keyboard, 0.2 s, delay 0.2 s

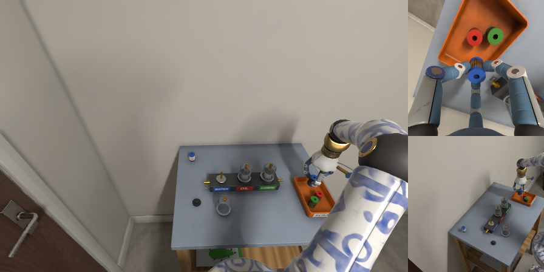R 445 652 488, -1 100 0, -99 -1 -10, 23, tips 0 -19 146, 18 10 146, -17 9 146. Base. Camera 749, 0 66 76, 100 0 0

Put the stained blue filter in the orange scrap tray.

> a1 f9 x15
